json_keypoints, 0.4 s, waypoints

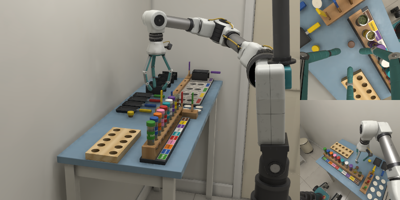R 504 -282 1024, -1 0 -100, -45 89 1, 52, tips 0 -32 200, 28 16 199, -28 16 199. Base. Camera 96 1334 1467, 25 -92 -29, -97 -26 0
{"arm": {"points": [505.3, -282.1, 1143.8, 520.4, -313.7, 1023.6, 487.9, -249.7, 1024.1], "thumb": [0.0, -32.4, 199.5], "index": [28.0, 16.0, 199.1], "middle": [-27.7, 16.3, 199.2]}, "base": [0.0, 0.0, 0.000]}

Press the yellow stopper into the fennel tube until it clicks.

{"arm": {"points": [597.9, -326.2, 1112.4, 613.8, -359.5, 992.8, 582.7, -295.1, 992.1], "thumb": [0.0, -32.9, 199.5], "index": [28.5, 16.1, 199.5], "middle": [-28.0, 16.4, 199.3]}, "base": [-0.6, 0.3, 0.000]}
